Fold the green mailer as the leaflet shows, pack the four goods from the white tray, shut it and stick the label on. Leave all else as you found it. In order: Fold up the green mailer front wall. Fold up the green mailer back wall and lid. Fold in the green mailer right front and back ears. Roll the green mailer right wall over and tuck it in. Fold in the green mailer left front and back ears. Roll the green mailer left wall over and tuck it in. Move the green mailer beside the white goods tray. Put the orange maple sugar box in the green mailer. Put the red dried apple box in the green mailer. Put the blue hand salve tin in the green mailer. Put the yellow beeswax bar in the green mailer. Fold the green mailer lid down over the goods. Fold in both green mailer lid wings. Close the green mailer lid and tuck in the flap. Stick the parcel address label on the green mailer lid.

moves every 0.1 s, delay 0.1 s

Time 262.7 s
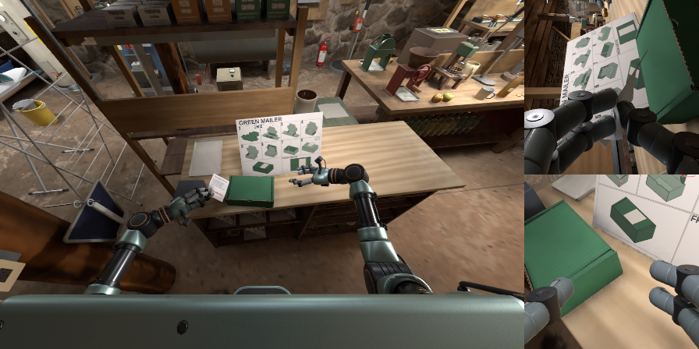C554 R536654362426553541557518580058t500462645i512537646m488537647e575626259 L447649338579514559489599491000t500510646i512497645m488497645e398621226 E500553

hold
hold
hold
hold
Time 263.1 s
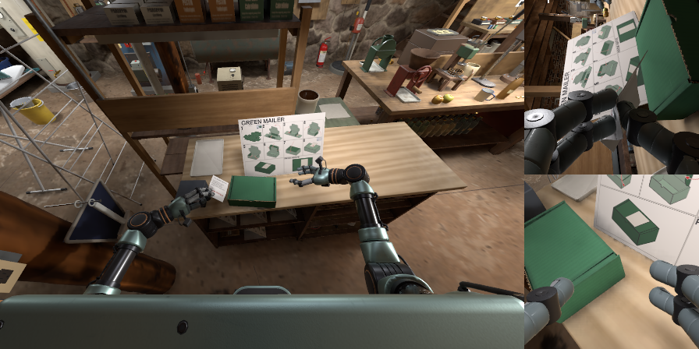C554 R538654361426554541558518580058t500462645i512537646m488537647e578626258 L448649337579514559489599491000t500510646i512497645m488497645e401621225 E500553

hold
hold
hold
R492502503 L520499505t500495498i500504498
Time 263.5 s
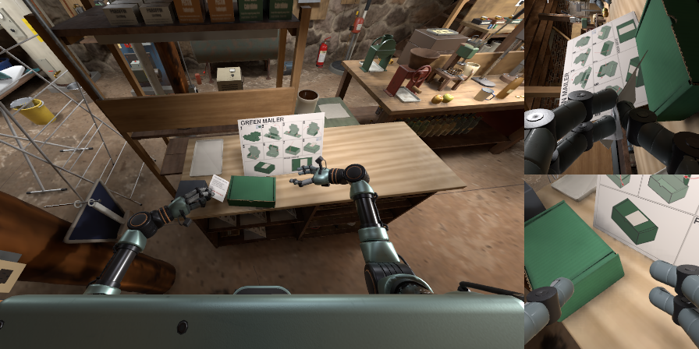C554 R537654361426554541558518580058t500462645i512537646m488537647e577626258 L448649337579514559489599491000t500510646i512497645m488497645e401621225 E500553

R485505507500499500500 L539499512500499500500t500498499i500501499m500501499
R481507510 L549500516t500501500i500499500m500499500
R482507510500499500500 L548502516500499501500t500502500i500498500m500498500
R481506510 L547504515t500503500i500497500m500496500
